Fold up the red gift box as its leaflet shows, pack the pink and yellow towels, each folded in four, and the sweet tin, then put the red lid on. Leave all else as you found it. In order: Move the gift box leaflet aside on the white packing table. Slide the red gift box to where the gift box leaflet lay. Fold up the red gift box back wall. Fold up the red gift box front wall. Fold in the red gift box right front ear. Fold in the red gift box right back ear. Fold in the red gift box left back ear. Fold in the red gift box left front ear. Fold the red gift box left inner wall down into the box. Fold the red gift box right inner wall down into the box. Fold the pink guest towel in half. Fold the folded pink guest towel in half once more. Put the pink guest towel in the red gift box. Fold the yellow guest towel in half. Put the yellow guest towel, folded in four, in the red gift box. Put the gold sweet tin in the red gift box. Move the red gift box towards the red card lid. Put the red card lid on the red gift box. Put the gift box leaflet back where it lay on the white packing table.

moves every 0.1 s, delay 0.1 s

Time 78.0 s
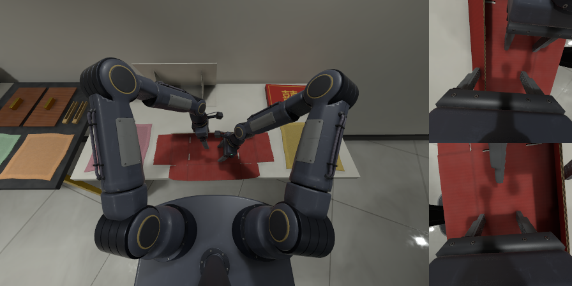C560 R505692345457590499499500600069e570575329 L490680358517598494499494400090e441565326 E500560

L499514488
L499516489
L499518489
L499517490
hold
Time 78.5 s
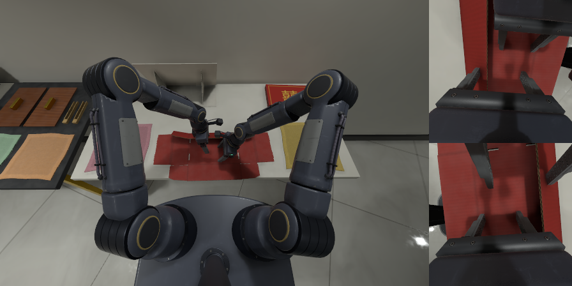C560 R505693346457590499499500600069e570575330 L490684355518598497500497400091e443564326 E500560

hold
hold
hold
hold
hold
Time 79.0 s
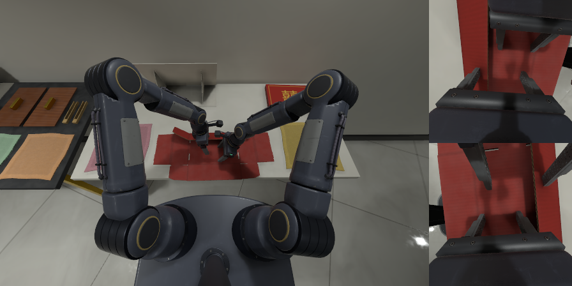C560 R505692346457590499499500600069e570575330 L490685354517598498500498400090e443564326 E500560

hold
hold
hold
hold
hold
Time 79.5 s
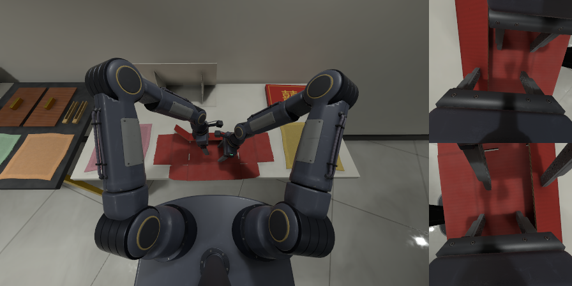C560 R505692346457590499499500600069e570575330 L490685354517598497499497400090e443565326 E500560

hold
hold
hold
hold
hold
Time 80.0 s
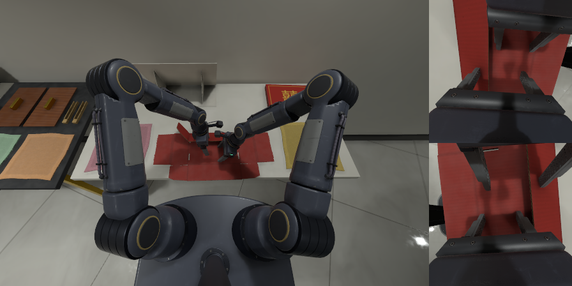C560 R505692346457590499499500600069e570575330 L490686353517598496499496400090e443566327 E500560

hold
hold
hold
hold
hold
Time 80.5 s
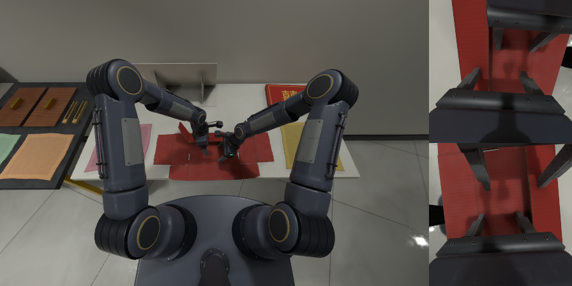C560 R505692346457590499499500600069e570575330 L490686353517598495499495400090e443566327 E500560

hold
hold
L499498501
L499492504
L499487508
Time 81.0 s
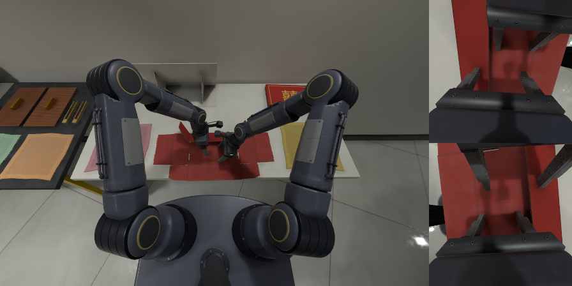C560 R505692345457590499499500600069e570575329 L490686353517598494499495400090e443566327 E500560

L499485512
L499486515
L500487518
L500490520
L500492522
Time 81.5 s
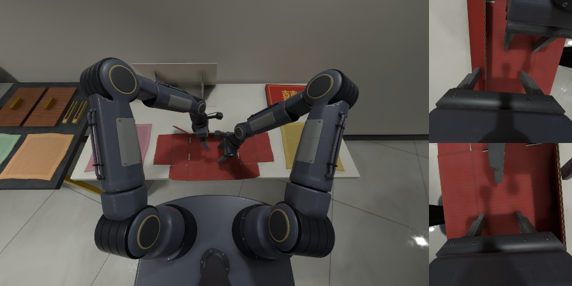C560 R505692345457590499499500600069e570575329 L489679360517598493499493400090e441565326 E500560

L500496523
L500499524
L500503524
L500505522
L500504513
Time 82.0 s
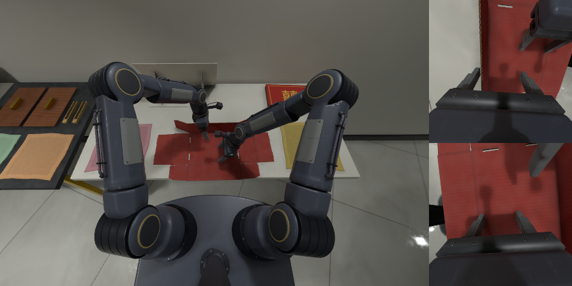C560 R505692345457590499499500600069e570575329 L490677371517598493499493400090e441570329 E500560

L500502505
hold
hold
R500493496500501499521 L499489498
R500478490 L498479496
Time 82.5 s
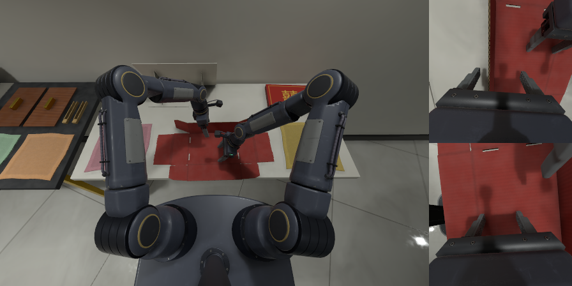C560 R505692345457590499499500600069e570574329 L490679375517598493499493400090e441572330 E500560

R499476477504501495500 L498472494
R502488465508502490500 L498475491501500499494
R502497460510503488500 L499484489502500497500
R503499461509503488500 L499496487502499494500
R504499461509503488500 L501502486502499492500
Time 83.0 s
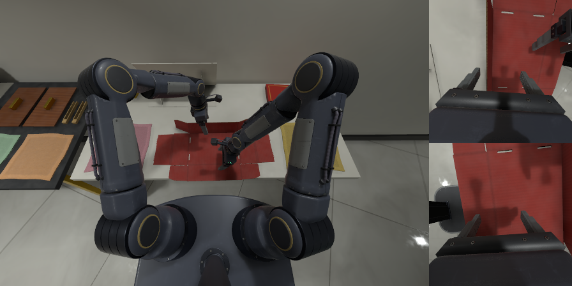C560 R505686333468594508501492600090e551557320 L489668372519598494499494400089e439565325 E500560

R505500464509503488500 L501503485503499491494
R504505477507502492500 L501502484504499491500
R502510492 L501504485503499492494
R501514499500500499500 L502514491
R500515500 L502525496501500498494
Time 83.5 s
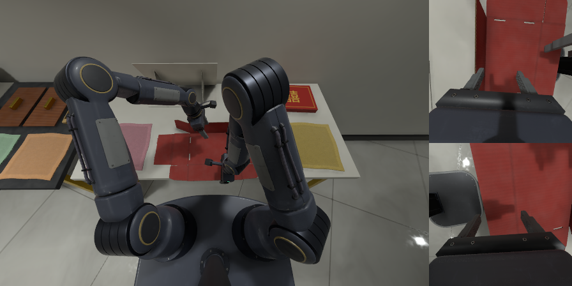C560 R508687320482596521503479598090e516553306 L490669365533594500501499400072e430563322 E500560

R500515500 L501530497500500500500
R500513500 L501530498500500500494
R500508499 L502529499
R500503499 L501529498500500500496
L500522498
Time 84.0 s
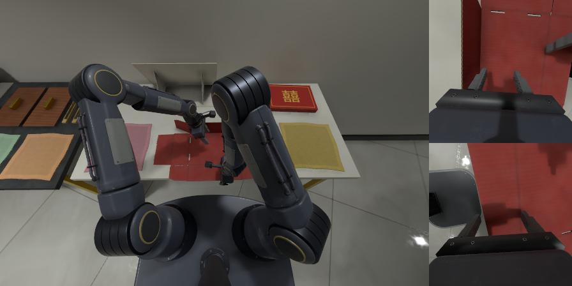C560 R508694320483596520503480598090e511560310 L490684363535594500501499400060e431571327 E500560

L500515499
L500511500
L500511500
L501511499
L501511499
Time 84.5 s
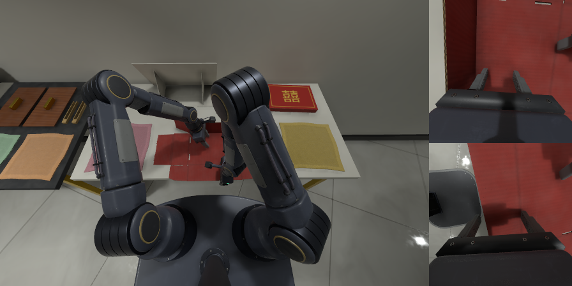C560 R508694320483596520503480598090e511560310 L490692363535594500501499400056e432577330 E500560

hold
L500510498
hold
hold
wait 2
R501499500
